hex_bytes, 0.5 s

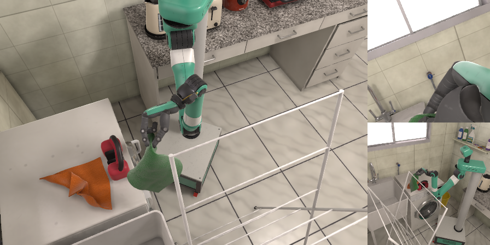R -115 909 527, -18 54 -82, -98 -17 10, 0, tips 27 46 152, 25 69 153, 9 55 78. Camera 2288, 0 83 56, 100 0 0

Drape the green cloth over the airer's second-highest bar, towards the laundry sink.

5D521D7BA8F1853760FFF800800800800800800800800800
